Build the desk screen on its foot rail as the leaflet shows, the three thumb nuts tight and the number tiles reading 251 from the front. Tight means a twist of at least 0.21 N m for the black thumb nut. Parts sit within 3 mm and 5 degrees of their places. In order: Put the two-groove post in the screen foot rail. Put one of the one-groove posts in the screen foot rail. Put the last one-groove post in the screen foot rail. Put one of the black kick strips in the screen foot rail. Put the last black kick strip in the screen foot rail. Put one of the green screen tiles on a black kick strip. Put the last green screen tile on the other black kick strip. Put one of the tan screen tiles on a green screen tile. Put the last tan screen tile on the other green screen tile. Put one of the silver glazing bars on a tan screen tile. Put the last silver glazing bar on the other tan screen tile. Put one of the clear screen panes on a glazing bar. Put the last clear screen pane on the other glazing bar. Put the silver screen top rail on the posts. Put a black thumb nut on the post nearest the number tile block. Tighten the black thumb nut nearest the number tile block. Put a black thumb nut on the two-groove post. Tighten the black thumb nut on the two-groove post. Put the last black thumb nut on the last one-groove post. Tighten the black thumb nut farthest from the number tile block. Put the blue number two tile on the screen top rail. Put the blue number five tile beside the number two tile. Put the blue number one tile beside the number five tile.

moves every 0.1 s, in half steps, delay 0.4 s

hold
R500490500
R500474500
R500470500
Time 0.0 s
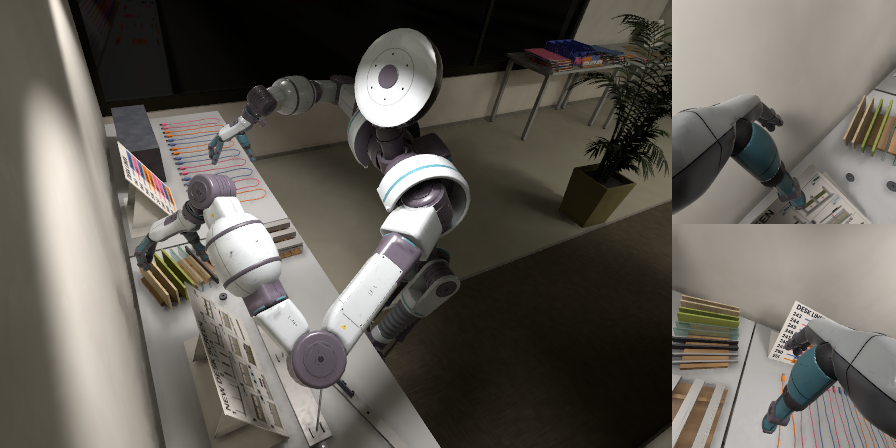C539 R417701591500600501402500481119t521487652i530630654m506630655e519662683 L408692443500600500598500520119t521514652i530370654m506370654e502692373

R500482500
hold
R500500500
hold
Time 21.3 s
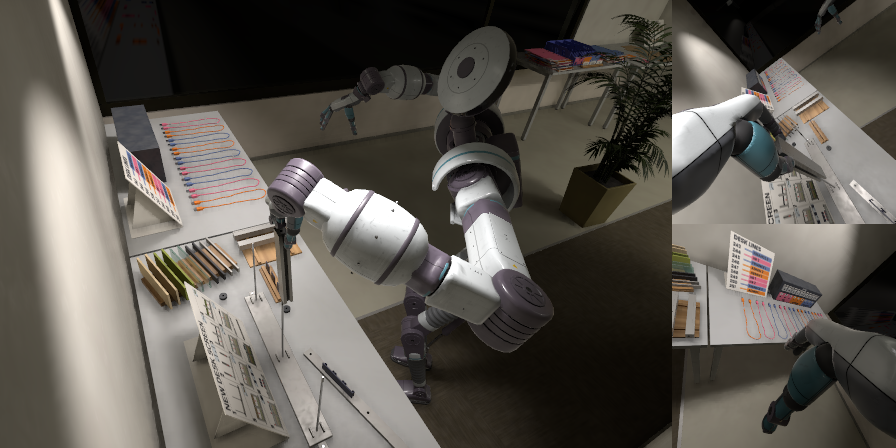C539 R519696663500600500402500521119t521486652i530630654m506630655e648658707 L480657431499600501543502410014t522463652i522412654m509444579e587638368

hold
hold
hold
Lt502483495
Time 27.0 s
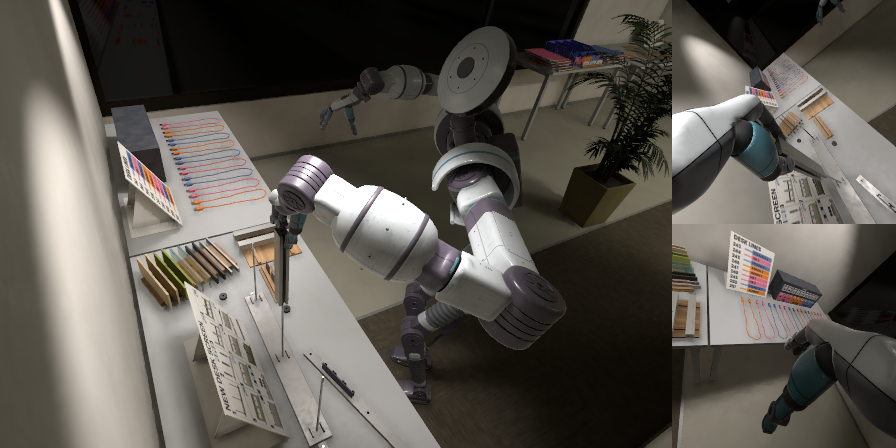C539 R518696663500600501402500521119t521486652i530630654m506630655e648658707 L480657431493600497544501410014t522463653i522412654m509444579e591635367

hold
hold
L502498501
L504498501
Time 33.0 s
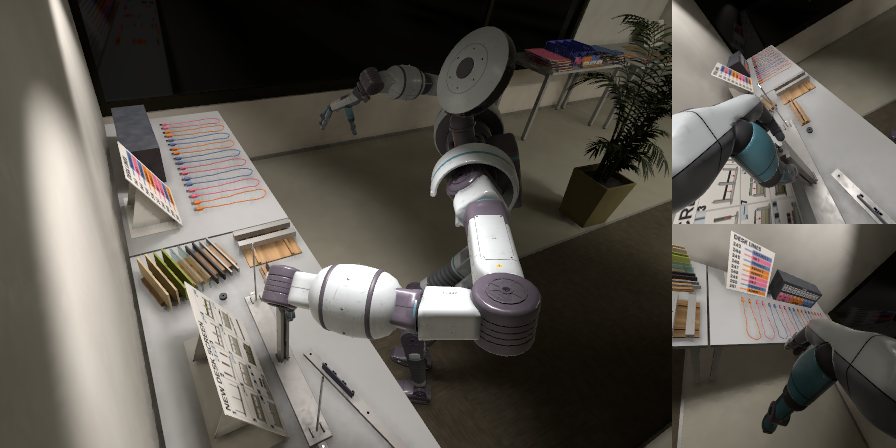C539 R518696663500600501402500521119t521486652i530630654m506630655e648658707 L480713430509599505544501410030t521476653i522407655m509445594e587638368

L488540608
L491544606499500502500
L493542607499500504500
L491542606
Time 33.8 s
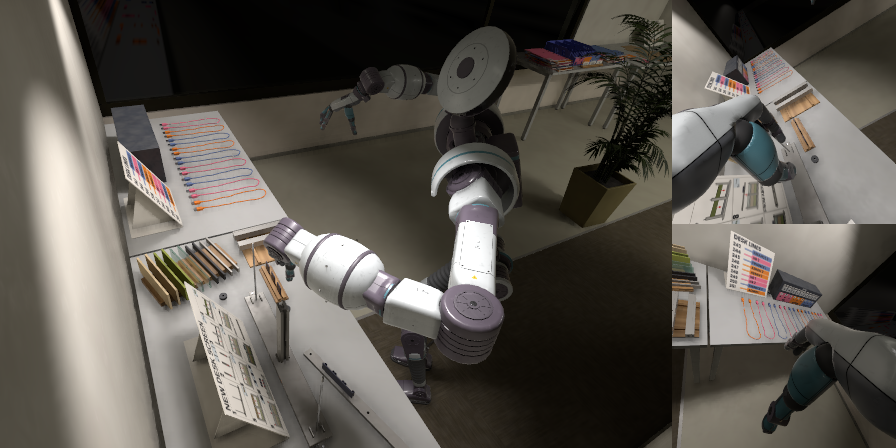C539 R519696663500600501402500521119t521486652i530630654m506630655e648658707 L477716466507600503544500410026t521474653i522410655m509446593e568658372

L491544604499500504500e431568549
L491542606499500504500e432566554
L491542606499500504500
L491544606
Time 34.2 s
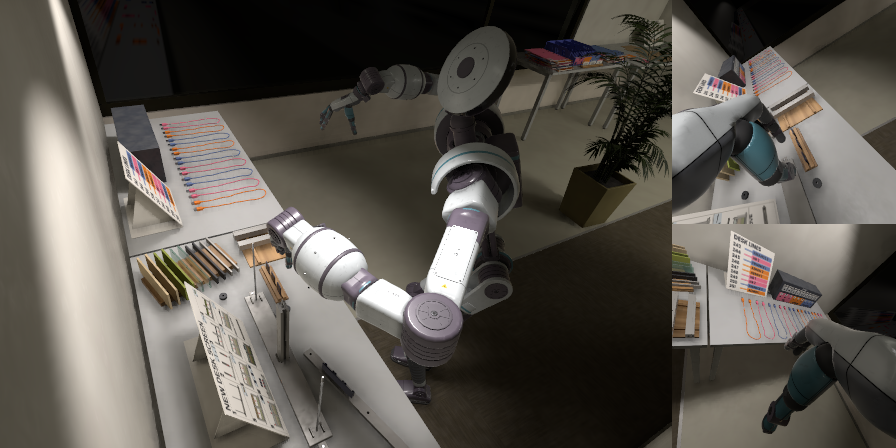C539 R518696663500600501402500521119t521486652i530630654m506630655e648658707 L475725488507600503544499410026t521474653i522410655m509446593e554671380

L491542606499500504500
L491542606
L491544604499498504500
L489544604
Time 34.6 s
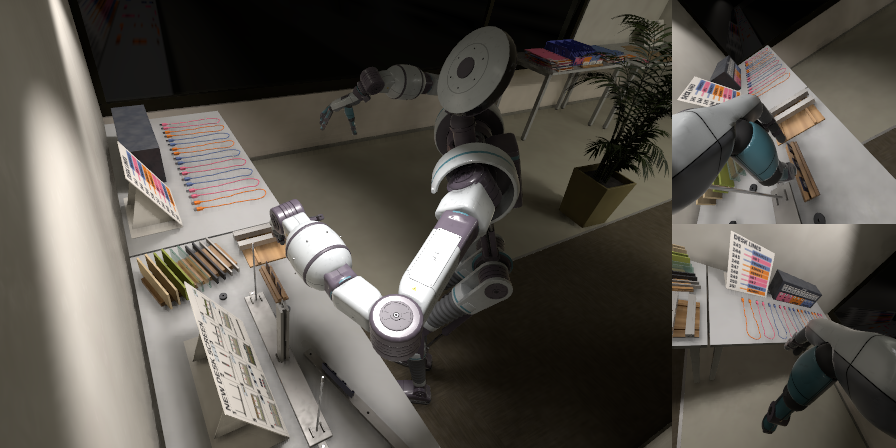C539 R519696663500600501402500521119t521486652i530630654m506630655e648658707 L473734509505600501544499410026t521474653i522410655m509446593e540685392

L491544606e450550583
L489544606499500504500e453546586
L491544606e456544589
L491544604499500504500
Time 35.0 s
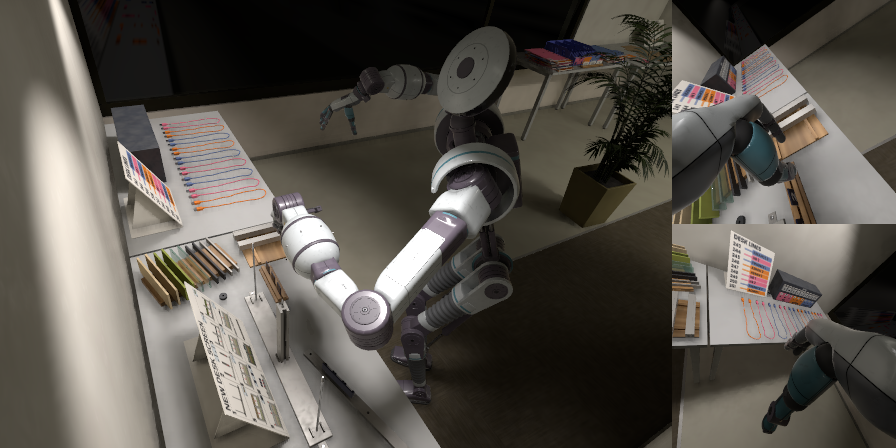C539 R518696663500600501402500521119t521486652i530630654m506630655e648658707 L471743530504600500545499411026t521474653i522410655m509446593e529697408

L491544604
L489544604499498504500
L489544606
L489544606499500504500
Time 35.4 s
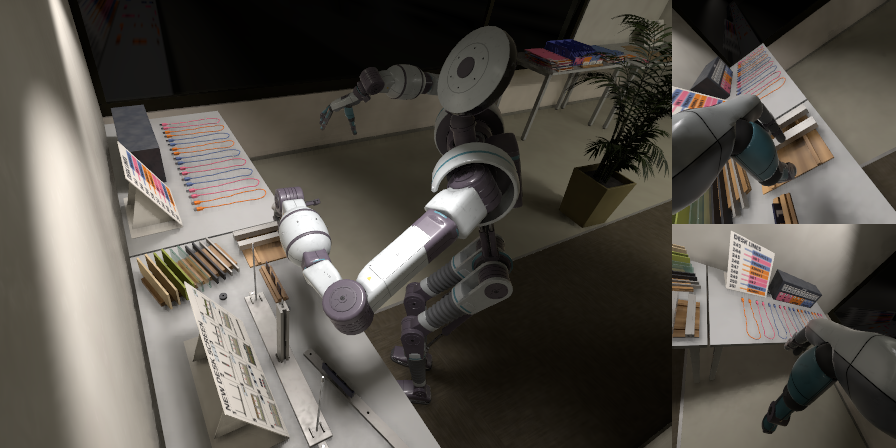C539 R518696663500600501402500521119t521486652i530630654m506630655e648658707 L469752552503600500545498411026t521474653i522410655m509446593e520706426

L491542600499500504500e478526594
L494532576
L494518544
L498510518
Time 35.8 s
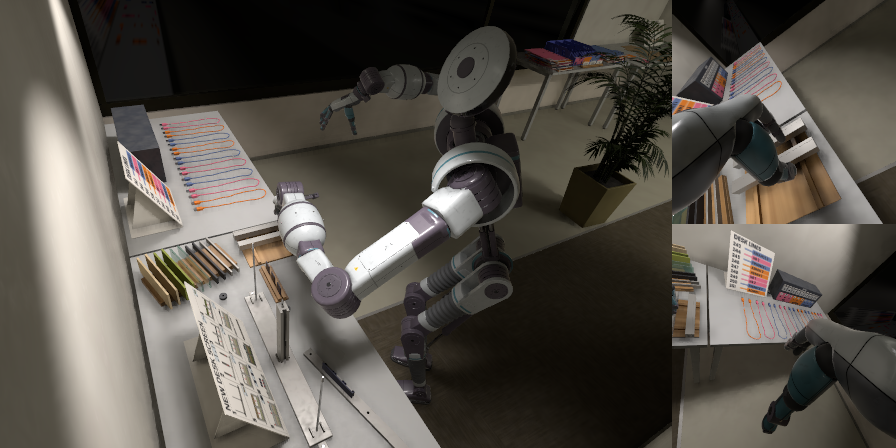C539 R519696663500600501402500521119t521486652i530630654m506630655e648658707 L466760573502600499546498411026t521474653i522410655m509446593e514714446

L498506506
hold
hold
hold
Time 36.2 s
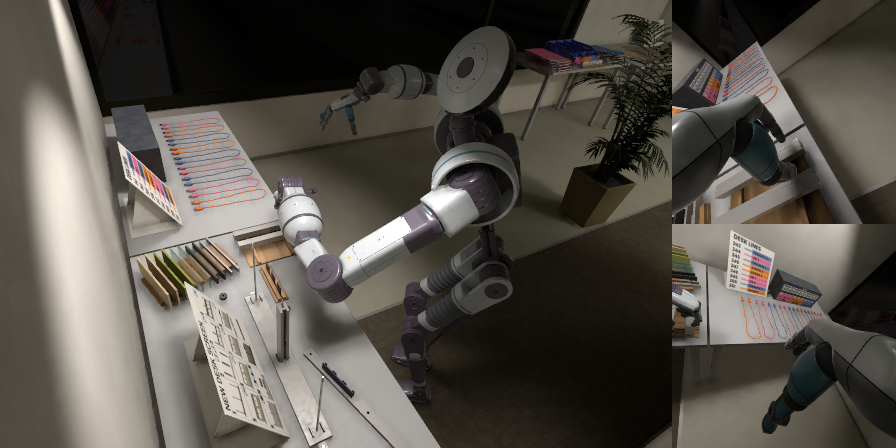C539 R518696663500600501402500521119t521486652i530630654m506630655e648658707 L465766587501600498546498411026t521474653i522410655m509446593e512717457

L496524507
L491546510501500503500
L493558508
L495544503
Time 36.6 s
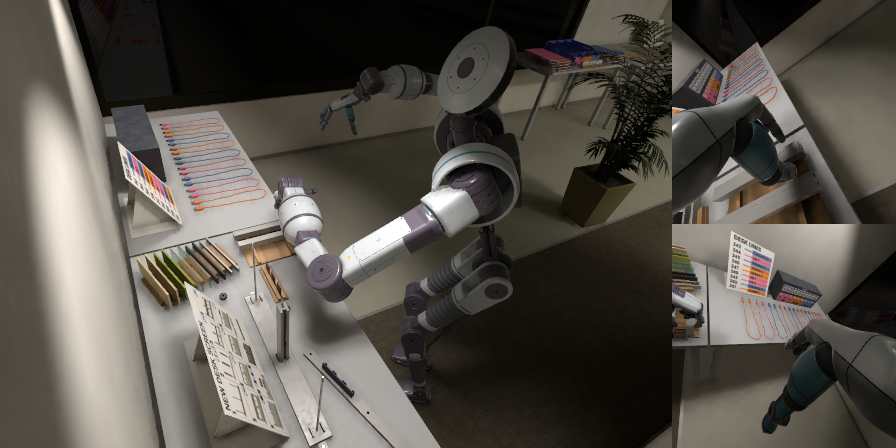C539 R518696663500600501402500521119t521486652i530630654m506630655e648658707 L465766587500600498546498411026t521474653i522410655m509446593e512717457

L500532500
L501522498
L500512500
hold
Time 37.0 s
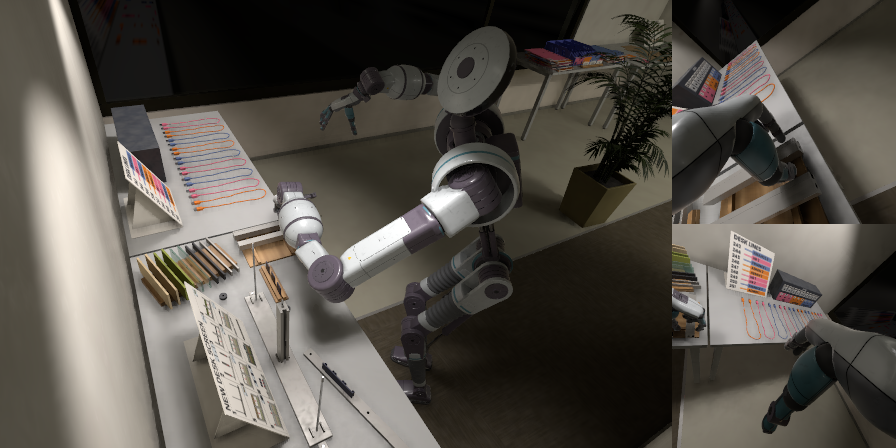C539 R518696663500600501402500521119t521486652i530630654m506630655e648658707 L464774588500600498546499411026t521474653i522410655m509446593e514721459

hold
hold
Lt500494500i500504500
Lt500493500i500505500
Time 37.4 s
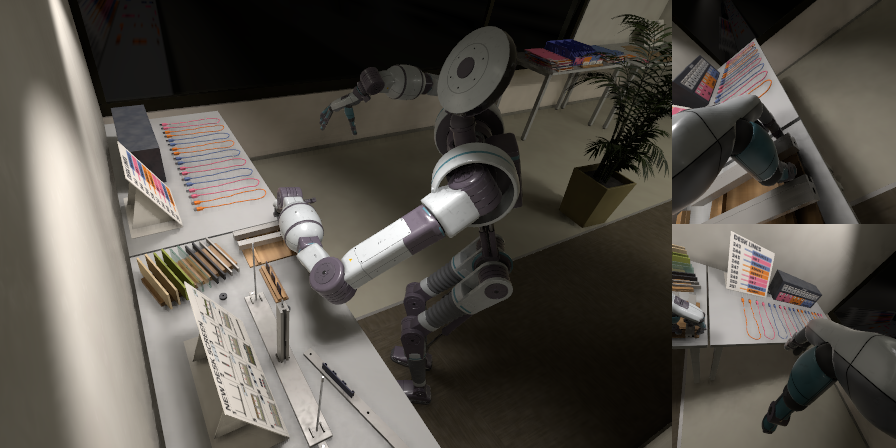C539 R518696663500600501402500521119t521486652i530630654m506630655e648658707 L464778588499600499546499411026t521474653i522410655m509446593e515722459

Lt500493500i500501500
Lt500495500
Lt500495500
Lt500496500
Lt500495500
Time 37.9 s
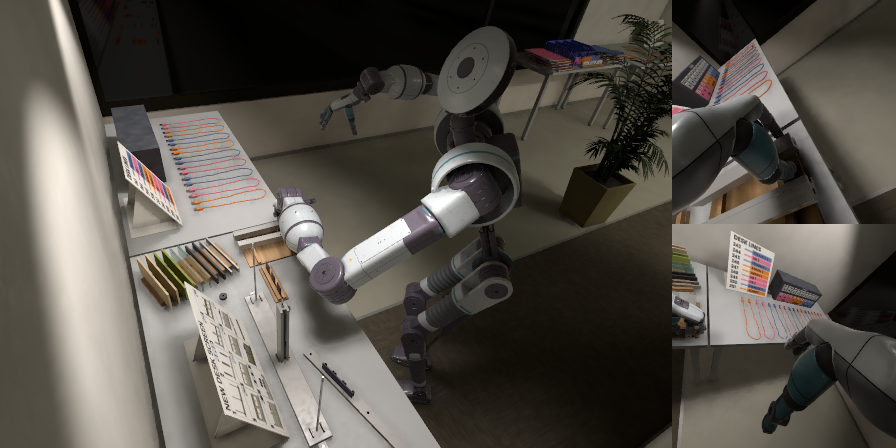C539 R518696663500600501402500521119t521486652i530630654m506630655e648658707 L464778588499600499546499411020t521469654i522412655m509446593e515722459

Lt500495500
Lt500495500
Lt500498499i500504499m500500499
Lt500496498i501507499m500500497
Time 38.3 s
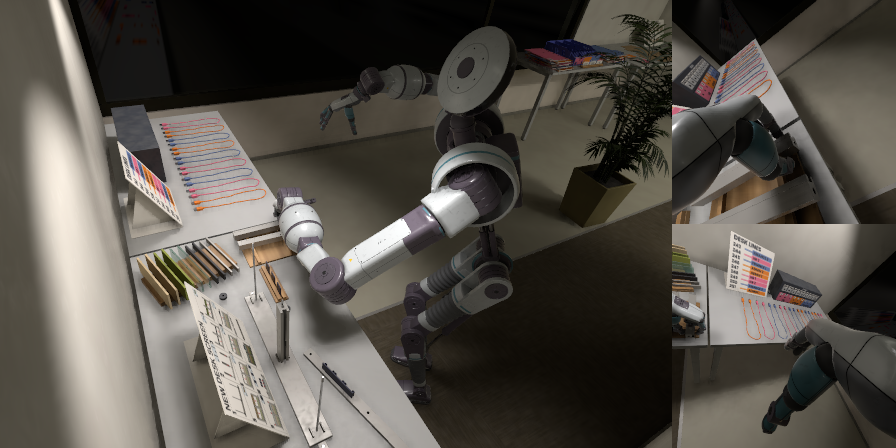C539 R518696663500600501402500521119t521486652i530630654m506630655e648658707 L464778588499600499546499411014t521463654i522412655m509446593e515722459

Lt501493497i502511498m500501496
Lt501491497m500500496
Li501509498m500500496
Lm500500496
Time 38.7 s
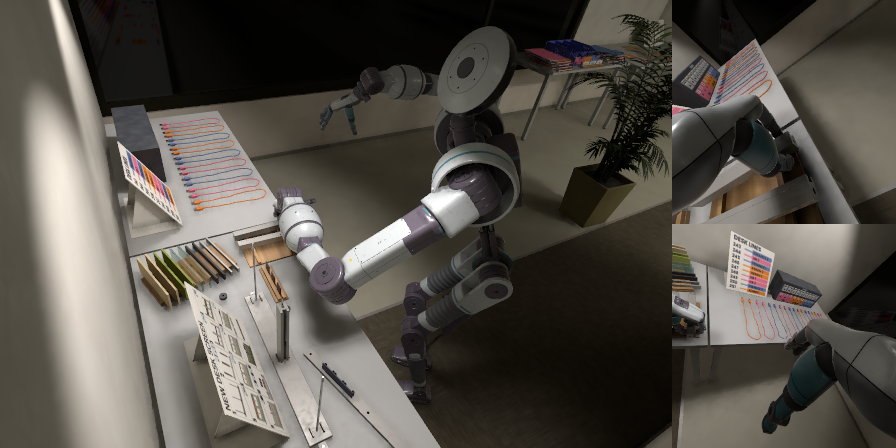C539 R518696663500600501402500521119t521486652i530630654m506630655e648658707 L464778588499600499546499411009t522460653i522414654m509446592e515722459

Lm500500496
Lm500500496
L500492500
L495456496m500500496
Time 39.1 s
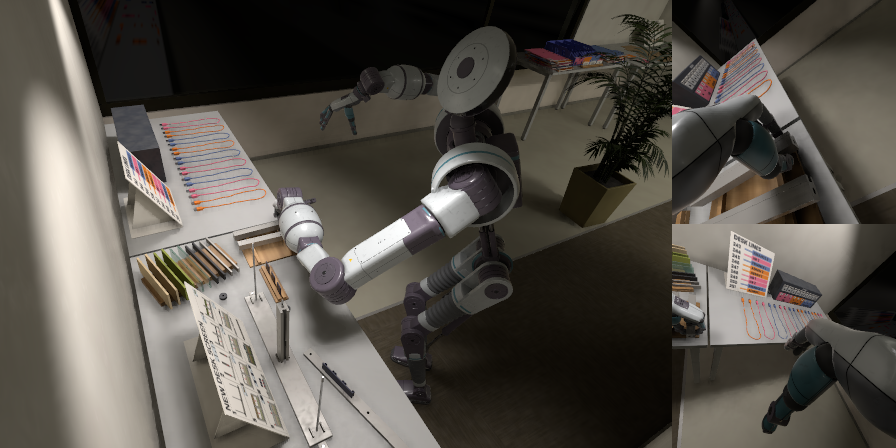C539 R518696663500600501402500521119t521486652i530630654m506630655e648658707 L464778588499600499546499411008t522459653i523415654m509446587e515722459

L487414494e473460491
L478388491e466446489
L471388486m500499498
L462394481
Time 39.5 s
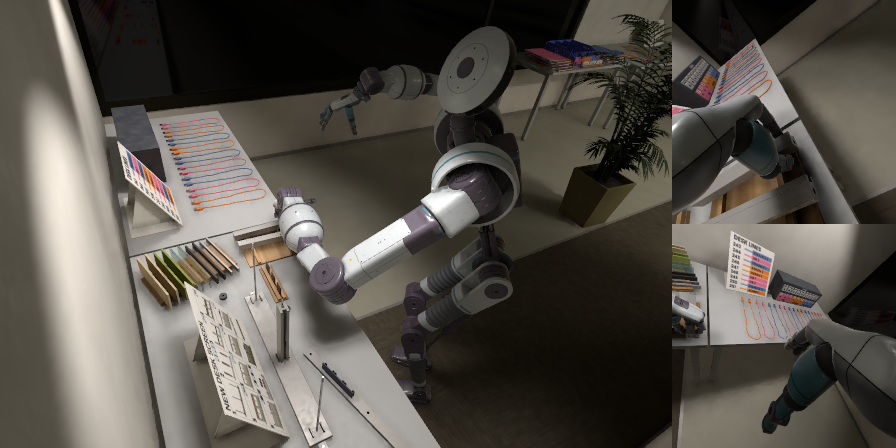C539 R518696663500600500402500521119t521486652i530630654m506630655e648658707 L464776588499600499546499411008t522459653i523415654m509446582e514721459

L452398478
L444406473
L438410469
L440408470
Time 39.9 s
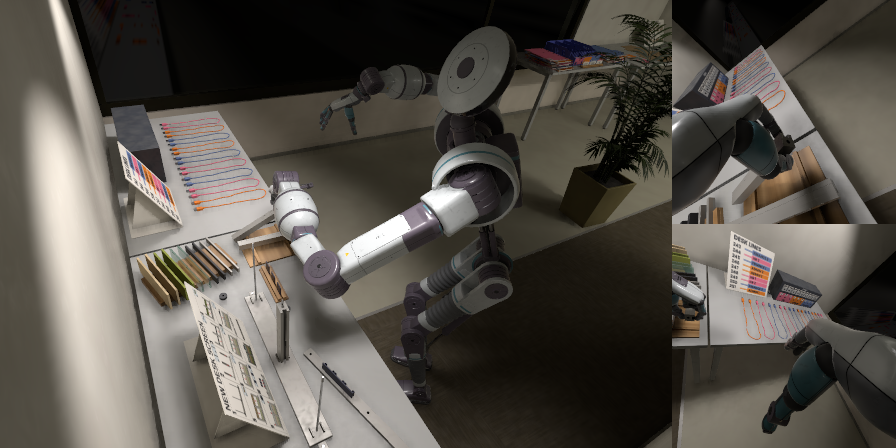C539 R518696663500600500402500521119t521486652i530630654m506630655e648658707 L458754586499600499546499411009t522459653i523415654m509445579e508711456

L447402474e473440500
L456396479
L465400484
L482434492
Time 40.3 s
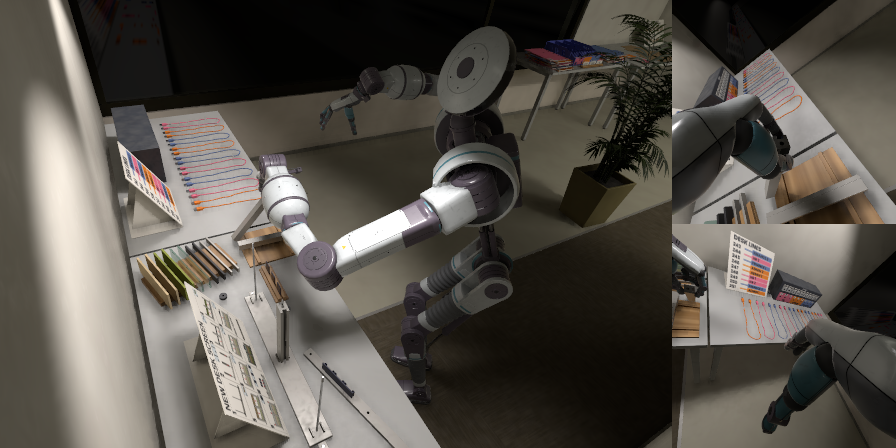C539 R518696663500600501402500521119t521486652i530630654m506630655e648658707 L446736580499600499546499411009t522459653i523415654m509445579e503701455

L492472498498500499500
hold
L500500500
hold
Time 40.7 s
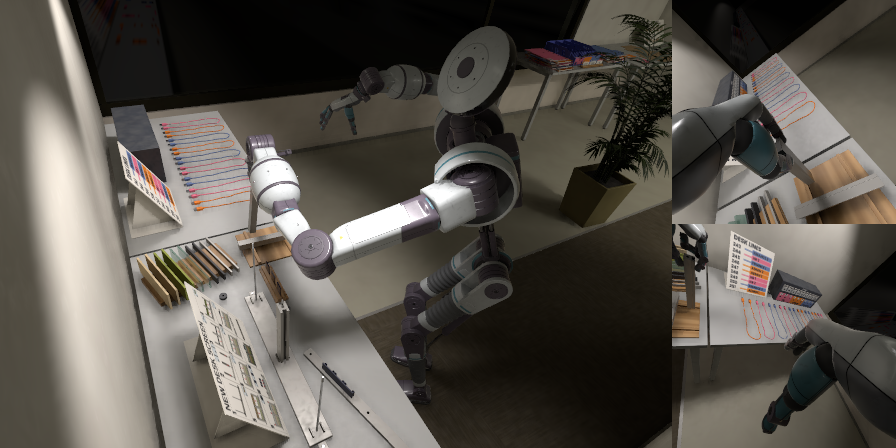C539 R518696663500600501402500521119t521486652i530630654m506630655e648658707 L439717577499600499546500411009t522459652i523415654m509445579e499691456

L507490477t501486496i502514497m500499500
L520472437t502484495i503516496
L531456405503500499500
L535450392t502483495i502516496e530480400
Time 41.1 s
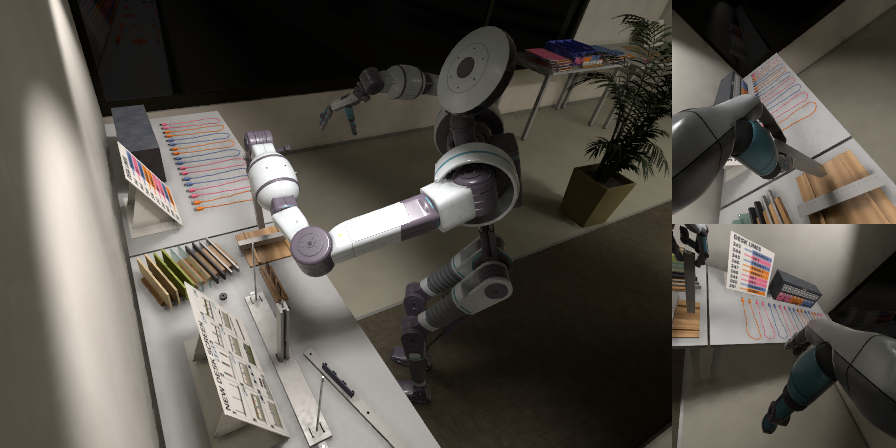C539 R518696663500600501402500521119t521486652i530630654m506630655e648658707 L439717577500600498546499411009t522459652i523415654m509445579e499691456

L535452392501500496500t502484495e533474404
L535450393i502517496e537472407
L534450395e540474410
L534452395499500496500e544474411
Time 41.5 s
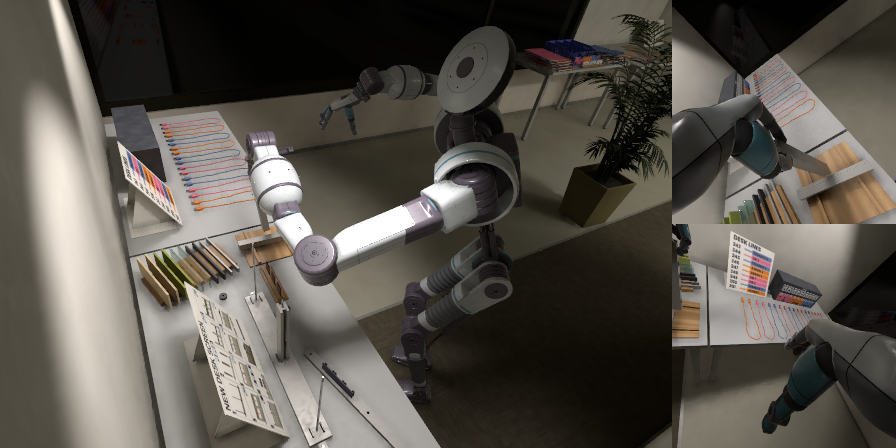C539 R518696663500600500402500521119t521486652i530630654m506630655e648659707 L444710561500600499546500411008t522458652i523416654m509444579e503689441

L535452393e547472414
L535450392501500496500e551468415
L535454392e554468417
L535452393499502496500e558466420
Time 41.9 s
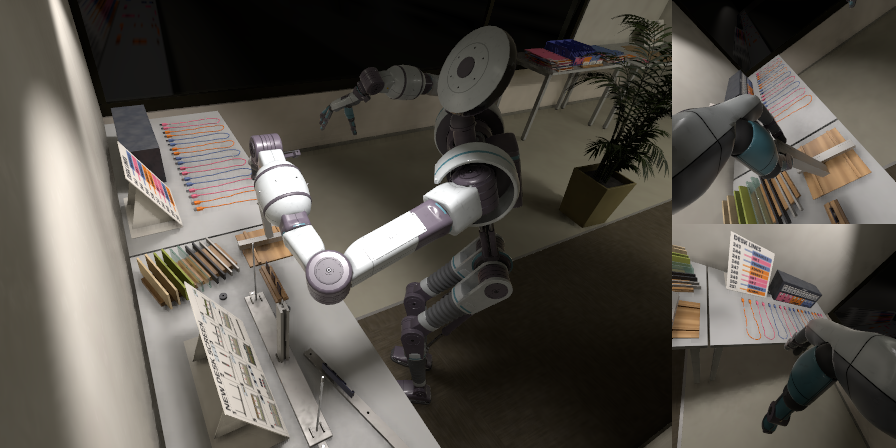C539 R518697663500600500402500521119t521486652i530630654m506630655e648659707 L451701540501600500546499411008t522458652i523416655m509444579e511684423

L534450395499502496500e560462425
L534450395
L535454393501500496500
L533452393501500496500
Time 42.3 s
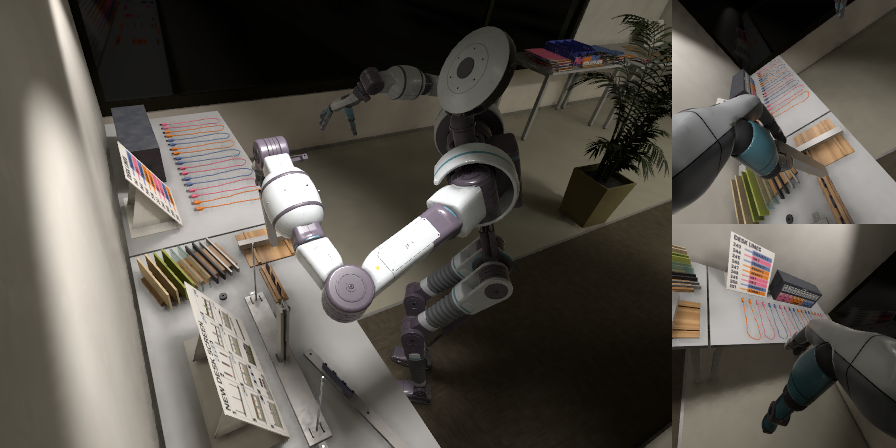C539 R518696663500600500402500521119t521486652i530630654m506630655e648659707 L459691519502600500546500411008t522458652i523416655m509444579e522678405

L533452393
L535450393499500496500
L535450393
L535450393501500496500
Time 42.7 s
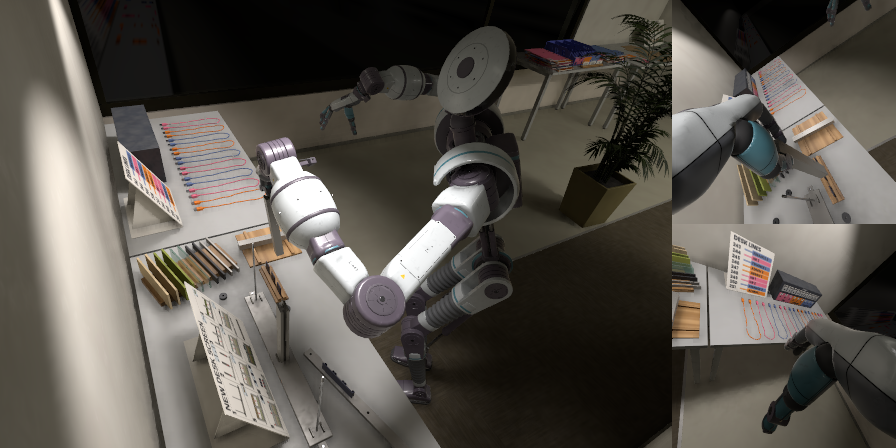C539 R518696663500600500402500521119t521486652i530630654m506630655e648659707 L466682498503600501545500411008t522458652i523416655m509444579e536670391

L535452393501500496500
L535452393
L533452393499500496500
L533450393
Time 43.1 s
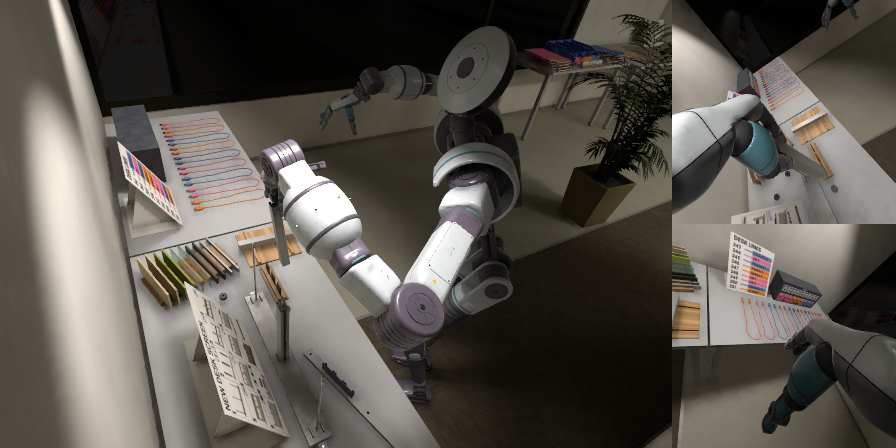C539 R518696663500600500402500521119t521486652i530630654m506630655e648659707 L472672477504600502545499411008t522458652i523416655m509444579e553661379

L532450395501500496500
L535452393501500496500
L535460392501500496500e577458483
L536466390e573462488
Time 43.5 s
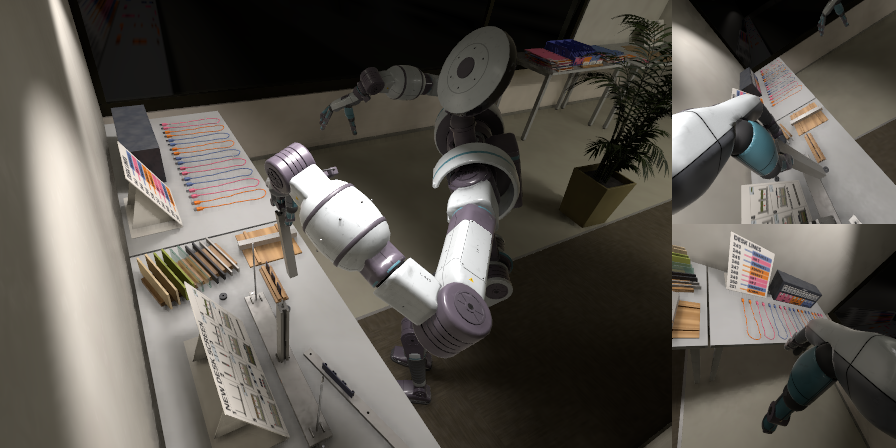C539 R518696663500600500402500521119t521486652i530630654m506630655e648659707 L480663456506600502545499411008t522458652i523416655m509444579e570650371

L535476387499500496500e575462491
L535488385499500496500e573460494
L536494388e568468497
L537498386501500496500
